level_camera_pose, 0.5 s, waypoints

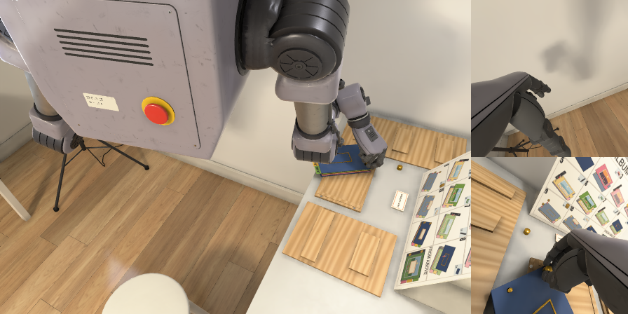R 372 837 755, -5 100 1, 67 4 -74, 7, tips 15 38 123, 22 62 124, 5 60 124, -12 43 56, -28 40 51. L -373 726 1043, 0 100 0, -28 0 -96, 96, tips 15 12 123, 26 -105 124, 5 -106 125, -16 -106 122, -40 -102 103. Base. Camera 1619, -4 73 69, 100 5 0
R593709439495600501567504426007t500500500i500500500m500500500r500500500l500500500 L407682511500600500472500404096t500500500i500500500m500500500r500500500l500500500 B500500500

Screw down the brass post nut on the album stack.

R593710438498600505524506403000t500499500i500501500m500500499
